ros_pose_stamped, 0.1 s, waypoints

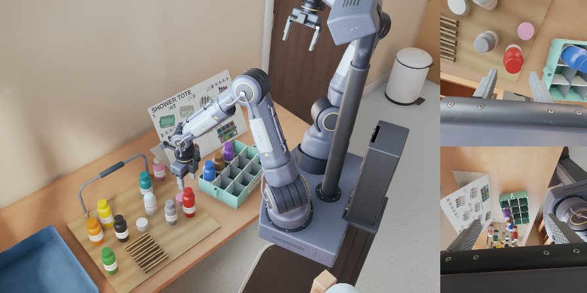R 279 -443 470, 8 38 -92, -98 21 0, 110. L 435 177 194, 0 0 -100, -12 -99 0, 54. Base. Camera -168 1067 1412, 33 -63 -70, -89 -46 0
right_pose: {position: {x: 0.2791, y: -0.4430, z: 0.4703}, orientation: {x: -0.617, y: 0.762, z: 0.124, w: 0.152}}
right_gripper: {position: 0.1100}
left_pose: {position: {x: 0.4348, y: 0.1769, z: 0.1941}, orientation: {x: -0.998, y: 0.062, z: 0.002, w: 0.002}}
left_gripper: {position: 0.0538}
base: {forward: 0.0000, left: 0.0000, turn_left: 0.000}

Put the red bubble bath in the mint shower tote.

right_pose: {position: {x: 0.2788, y: -0.4432, z: 0.4703}, orientation: {x: -0.617, y: 0.762, z: 0.123, w: 0.152}}
left_pose: {position: {x: 0.4348, y: 0.1769, z: 0.1541}, orientation: {x: -0.998, y: 0.062, z: 0.002, w: 0.001}}
base: {forward: 0.0004, left: 0.0002, turn_left: 0.000}
